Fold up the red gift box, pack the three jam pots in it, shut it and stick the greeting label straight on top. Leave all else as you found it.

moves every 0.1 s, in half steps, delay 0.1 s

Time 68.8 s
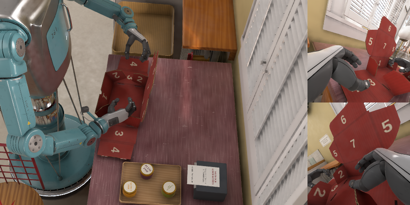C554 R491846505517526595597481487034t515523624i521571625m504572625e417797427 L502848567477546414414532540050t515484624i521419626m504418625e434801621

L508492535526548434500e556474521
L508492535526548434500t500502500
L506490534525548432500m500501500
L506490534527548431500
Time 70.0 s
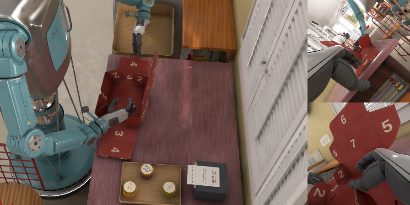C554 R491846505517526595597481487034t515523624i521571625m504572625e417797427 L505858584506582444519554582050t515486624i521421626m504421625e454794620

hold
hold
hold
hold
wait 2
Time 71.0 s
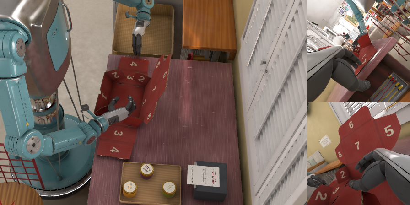C554 R491840505517525595598483487034t515523624i521571625m504572625e415795424 L505858585506583444519554582050t515486624i521421626m504421625e454794620

R502448499484486490500
R504458499466474479500t500497500
R506474500452462471500 L500500500
R504486501440454466500
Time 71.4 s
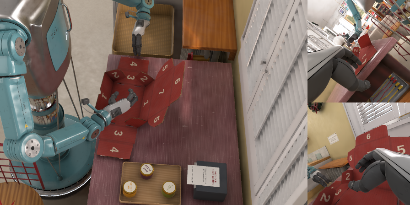C554 R491832505506544589595469509040t515520624i521574625m504574625e422786415 L505858585506583444519554582050t515486624i521421626m504421625e454794620

R504492501435450463500
R504492501435448463500
R502494501435450463500
R501494504435450463500
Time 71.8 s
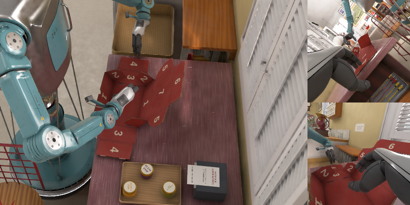C554 R492832504496581559573462557040t515519624i521574625m504574625e442767410 L505858585506583444519554582050t515486624i521421626m504421625e453794621

R499496504435450463500
R501498502435450463500
R499508502440454466500
R501520502445460471500
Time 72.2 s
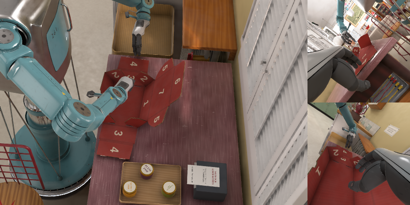C554 R492833503507598517538482591040t515519624i521574625m504574625e464744421 L505858585506583444519554582050t515486624i521421626m504421625e453794621

R502548501460470479500
R505574503478482488500
R505590503490492495500
R505588503
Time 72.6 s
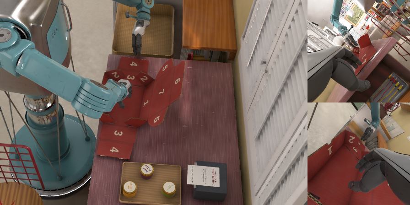C554 R493847503517599498522498597040t515519624i521574625m504574625e472747432 L505858585506583444519554582050t515486624i521421626m504421625e453794621

R501570504
R499550504
R501526516
R502510529
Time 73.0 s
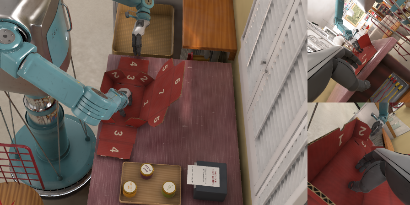C554 R493857505517599498522498597043t514516624i521574625m504574625e471756435 L505858585506583444519554582050t515486624i521421626m504421625e453794621

R503510539
R504508541i500502501 L502500501
R502508541t503511499i500500501m500498499
R501508539t503515498i500497500m500496499
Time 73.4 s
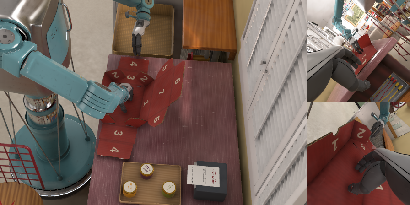C554 R495857512517598497522499597043t513514624i521569624m504574625e474757442 L505858585506583444519554582050t515486624i521421626m504421625e453794621

R497508526t503516498i500497500
R497508511t503512499i500501500m500498500
Rt502506500i500504501m500501500
Rt502502500i501506501
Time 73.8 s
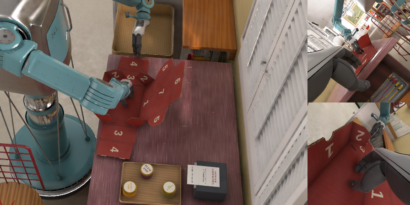C554 R495857515517598498522499597029t513524623i520566624m504571624e474757444 L505858585506583444519554582050t515486624i521421626m504421625e453794621

Rt502500500i501506501
R499502502t502498500i501506501m500502500
R501490502t502498501
R517484509t502498501i500505502m500501501
R548486519t501497501i500504501m500501501
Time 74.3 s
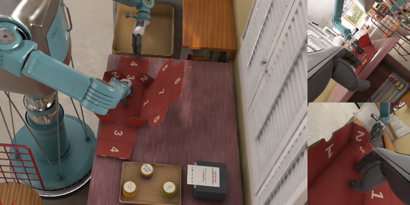C554 R495857516517599498522498598034t515523624i521571625m504573625e474757444 L505858585506583444519554582050t515486624i521421626m504421625e453794621

R557494531500502500500t500497500
R548498536t500498500
R529500539
R514500540
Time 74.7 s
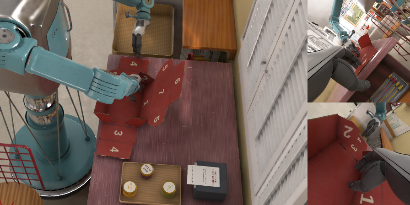C554 R505855522517599498523498597040t515520624i521574626m504574625e478754455 L505858585506583444519554582050t515486624i521421626m504421625e453794621

R508500539
R506500540
R506500540
R504500541
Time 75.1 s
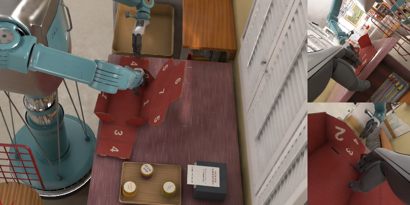C554 R507855531517599498523498597040t515519624i521575626m504574625e479754464 L505858585506583444519554582050t515486624i521421626m504421625e453794621

R494500516
R477498473
R464498442
R459498433
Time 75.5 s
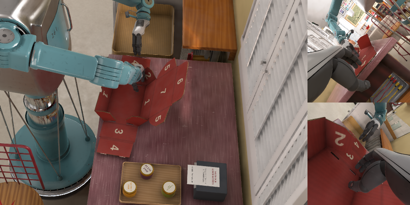C554 R504855530517599498523498597040t515519624i521575626m504574625e478754459 L505858585506583444519554582050t515486624i521421626m504421625e453794621

R461502441
R469508453
R477516465
R485522477
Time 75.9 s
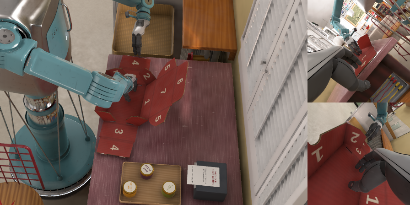C554 R497855519517598498523498597040t515519624i521575626m504574625e475757446 L505858585506583444519554582050t515486624i521421626m504421625e453794621

R490520488
hold
R496514495i500499500
hold
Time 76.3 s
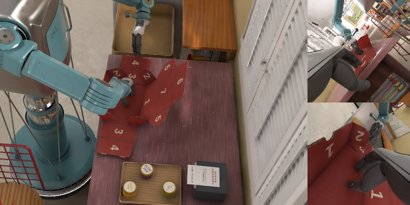C554 R496857517517598499523497597039t514521624i521576626m504574625e474758445 L505858585506583444519554582050t515486624i521421626m504421625e453794621

Rt501498501i501498500
R496512495 L502494499
R496502495i501497500 L502460499501500502500
R498492492t502497501 L501426498501498504500t500502500i500498500m500498500
R496488474t502496500i500497499 L498424494502494512500e465490542
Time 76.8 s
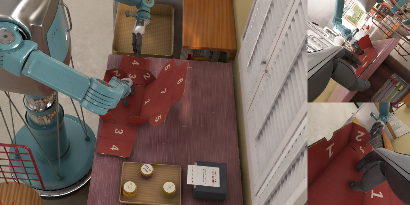C554 R495857516517599498523498597039t515520625i521574626m504574625e474757444 L506853585506583445519554582050t515486624i521421626m504421625e448794625

R494490454500502500500t500499500i500500499 L501442489500490521500t500503500i500497500m500497500e483488528
R491498442i500501500 L504468486500484534500t500505500i500495500m500495500
R492504446t499501500 L507488483501480544500t500503500i500498500m500498500
R495514464 L507496483501478546500t500507500i500494500m500494500
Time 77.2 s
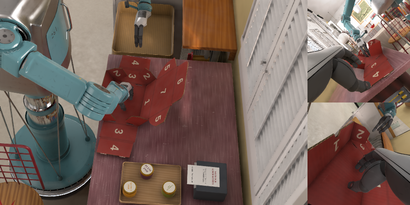C554 R494855507517599498524498597041t515518625i521574625m504574625e470756435 L506842582495584446501555584058t515490624i521416626m504416625e447792628

R497520482 L507498483501478546500t500502500i500498500m500498500
R498514492 L506500484502478548500t500507500i500493500m500493500
L507500483502478548500t500502500i500498500m500498500
Rt501500500 L507500481504478547500t500507500i500493500m500493500
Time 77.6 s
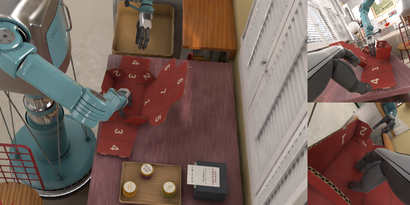C554 R493857503517599498524498597040t514520625i521574625m504574625e469757433 L506842579475579444469548582069t515495624i521411626m504411625e449792627

L507500481504478547500t500503500i500498500m500498500
R501510498500502500500 L507500483504478547500t500508500i500493500m500493500
L506500486504476547500t500503500i500498500m500497500
Rt502499500 L506500484504476547500t500507500i500493500m500492500
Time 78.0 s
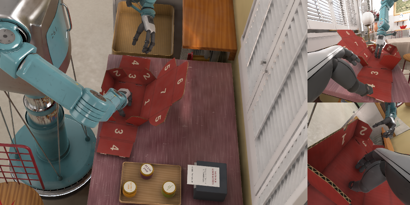C554 R493857503517599498524498597040t514520624i521575625m504574625e469757433 L507841575460571441445533577078t515500624i521407626m504407625e450793626

Ri499500500 L504500484502478548500t500503500i500497500m500497500
L506500484501478546500t500507499i500493499m500492500
L506500484501478546500t500503500i500497500m500497500
L506502484504478547500t501507498i500493498m500492499e501496504
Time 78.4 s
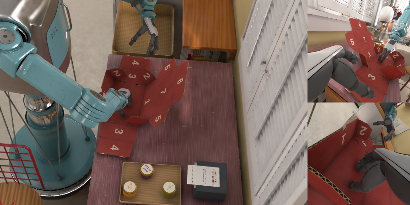C554 R493857503517599498524498597040t514519624i521574625m504574625e469757433 L507841571448554434424506565094t515508624i521398625m504398626e450793625

L504502484504478547500t501502500i500499500m500498500e500496506
Rt503499500i500499500 L504500484504476547500t500505497i500494497m500494498e497498505
L501502483502476548500t500502499i500499499m500499500e497500503
L497506478503480543500t500506497i500493497m500494498
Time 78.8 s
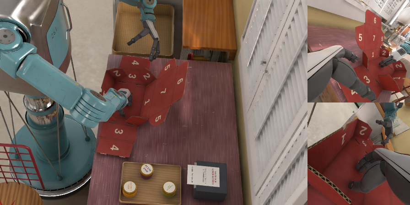C554 R493857503517599498524498597040t515519624i521574625m504574625e469757433 L508840568444536426417477551096t515512623i521394624m504393624e450792626

L492514467502482535500t500510495i500489494m500490494
R499510496t503500501 L481526449501488523500t501511494i500488493m500489493
L468532436t500508495
L467518445501500502500t498504497
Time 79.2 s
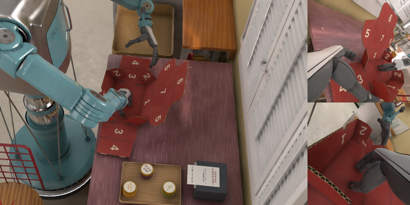C554 R493857503517599498524498597040t515519624i521574625m504574625e469757433 L505843559445525420419459542096t516523617i521383618m504383619e447796623

L468500464t499502499
L469488466
Rt503498501i500499501 L468484457
L478490448
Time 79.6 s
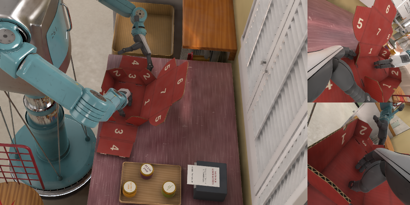C554 R493857503517599498524498597039t515520624i521574625m504574625e469757433 L499844551445525420420458542096t515525616i521381616m504381617e443797624

L492500440
L516510435i500501500
Rt503498500i500501500 L529516437
L525512459
